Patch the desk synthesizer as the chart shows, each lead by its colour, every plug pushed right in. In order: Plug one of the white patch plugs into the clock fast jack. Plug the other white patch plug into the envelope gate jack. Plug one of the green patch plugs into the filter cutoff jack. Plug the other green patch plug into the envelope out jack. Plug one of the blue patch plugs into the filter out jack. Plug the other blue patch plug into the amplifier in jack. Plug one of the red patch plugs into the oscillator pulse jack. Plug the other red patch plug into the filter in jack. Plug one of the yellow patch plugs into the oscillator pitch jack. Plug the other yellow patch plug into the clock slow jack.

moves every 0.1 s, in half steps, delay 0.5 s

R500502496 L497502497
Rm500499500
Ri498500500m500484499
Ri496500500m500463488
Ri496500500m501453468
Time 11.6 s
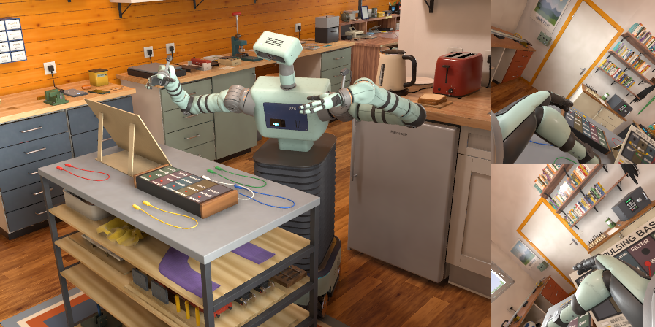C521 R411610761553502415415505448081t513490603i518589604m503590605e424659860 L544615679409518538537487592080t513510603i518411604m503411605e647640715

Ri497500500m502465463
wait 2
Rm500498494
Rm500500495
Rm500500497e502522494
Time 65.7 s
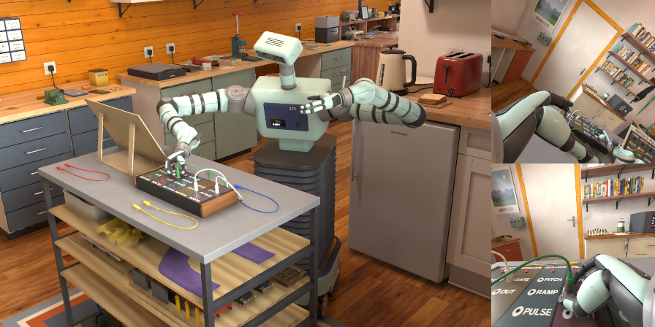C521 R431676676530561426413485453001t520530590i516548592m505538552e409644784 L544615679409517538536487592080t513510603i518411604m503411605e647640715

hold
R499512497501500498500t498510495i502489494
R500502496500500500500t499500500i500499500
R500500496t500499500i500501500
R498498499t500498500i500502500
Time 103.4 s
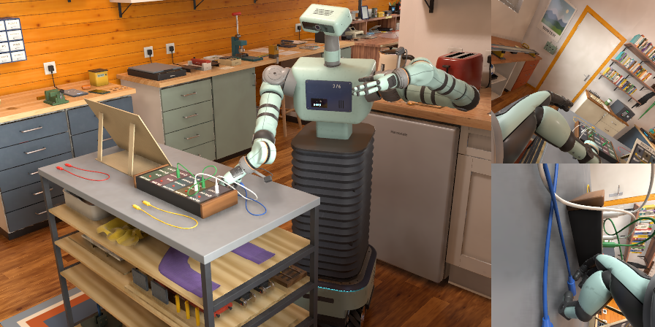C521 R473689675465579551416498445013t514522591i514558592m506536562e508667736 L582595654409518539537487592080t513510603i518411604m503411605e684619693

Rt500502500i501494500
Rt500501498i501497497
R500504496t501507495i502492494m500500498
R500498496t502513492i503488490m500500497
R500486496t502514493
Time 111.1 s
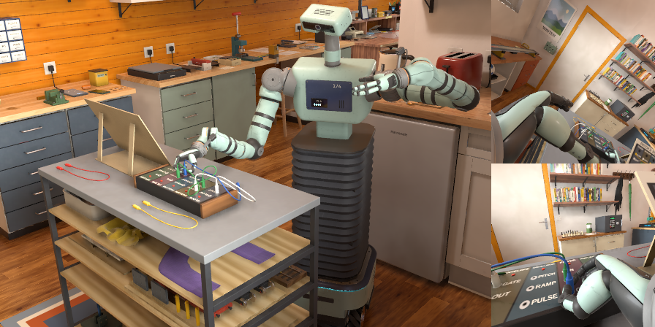C521 R437676682504560420402486485001t520529590i515547592m506538553e497687772 L583595654409518539537487592080t513510603i518411604m503411605e684619693

R496504499t499505497i501494497
R496500499500500500500t500499500i500501500
R497498501t500499500
R498492516t500499500i500502500
R496480537t500498500i499502500
R494456553503498497500t499495500i499507500m500500502
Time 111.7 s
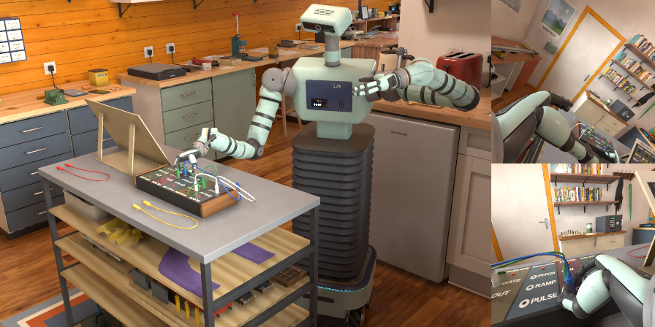C521 R437676682504560420402486485001t521529590i516547592m506538553e497687772 L583595654409518539537487592080t513510603i518411604m503411605e684619692

R493432560507498492500t496495500i499508499m500500505
R500422560514496486500t495497500m500498506
R509422559523494481500m500499506
R522434565528494479500t497500500m500500505e458466466
R532448571530494478500e467466459
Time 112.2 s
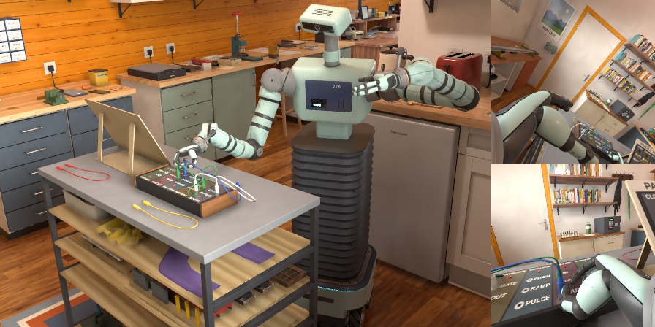C521 R436672688504560420402486485005t521526590i515549592m506538553e497688774 L582595654409518539537487592080t513510603i518411604m503411605e684619693

R535462568532494480500e467466470
R530470561529496486500e426462535
R528470560528496490500e362432637
R533478563533494487500e334378701
R543486564538494485500e359330702
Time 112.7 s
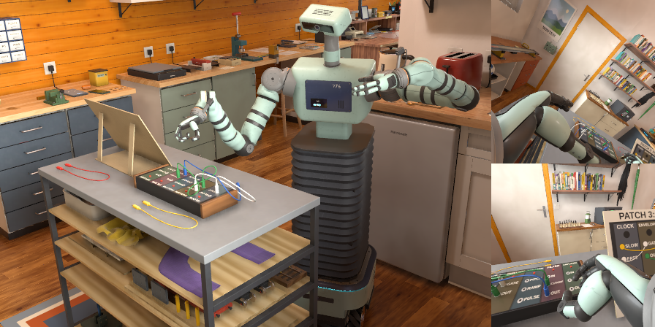C521 R441652706517571432402504480012t515522590i514557591m506536561e488682770 L582595653409518539537487592080t513510603i518411604m503411605e684619693

R554484560540494486500e408312655
R563488536539492489500e446314593
R572500503539492494500e467322534
R563512476536494495500e482354480
R542518459531496497500e492396450 Le511490511
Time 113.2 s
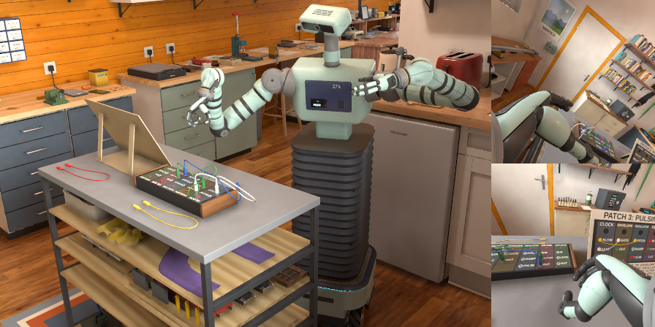C521 R452644725528585455404521481012t514522590i514557591m506537562e463666788 L582595654409518539537487592080t513510603i518411604m503411605e684619693

R527522453528498500500
R523524442527500502500
R524528428530498505500e508478387
R524532419532496511500e518464384
R522532416533496515500e530454385
